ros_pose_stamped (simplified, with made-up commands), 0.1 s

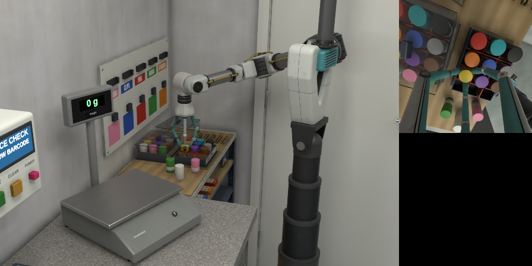R 579 -34 70, 0 0 -100, -99 -12 0, 31, tips 0 -21 199, 19 11 199, -19 11 199. Base. Camera -602 1605 878, 52 -78 -35, -83 -56 0
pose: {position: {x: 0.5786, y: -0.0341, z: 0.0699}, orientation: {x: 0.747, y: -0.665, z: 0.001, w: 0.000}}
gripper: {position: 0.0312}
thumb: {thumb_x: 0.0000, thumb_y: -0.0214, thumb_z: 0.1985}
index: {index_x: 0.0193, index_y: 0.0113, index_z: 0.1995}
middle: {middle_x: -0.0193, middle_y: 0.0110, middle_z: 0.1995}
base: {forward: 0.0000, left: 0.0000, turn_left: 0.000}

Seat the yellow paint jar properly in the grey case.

pose: {position: {x: 0.5789, y: -0.0341, z: 0.0718}, orientation: {x: 0.747, y: -0.665, z: 0.001, w: 0.000}}
gripper: {position: 0.0331}
thumb: {thumb_x: 0.0000, thumb_y: -0.0229, thumb_z: 0.1985}
index: {index_x: 0.0209, index_y: 0.0118, index_z: 0.1994}
middle: {middle_x: -0.0199, middle_y: 0.0112, middle_z: 0.1993}
base: {forward: 0.0001, left: 0.0001, turn_left: 0.000}
